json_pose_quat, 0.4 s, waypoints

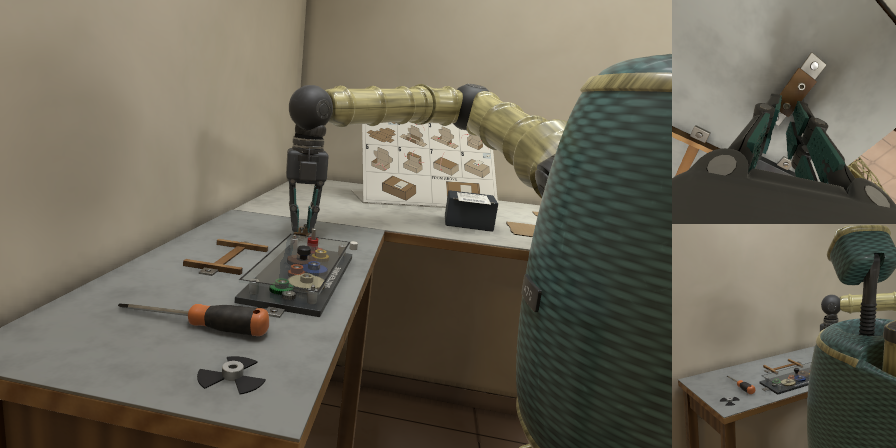R 545 -402 36, 0 0 -100, -98 -21 1, 19. Base. Camera 405 589 293, 7 -97 -25, -99 -9 9
{"arm": {"position": [0.545, -0.402, 0.036], "rotation": [0.002, 0.779, -0.627, -0.001], "gripper": 0.019}, "base": [0.000, 0.000, 0.000]}

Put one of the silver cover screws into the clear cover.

{"arm": {"position": [0.545, -0.402, 0.028]}}
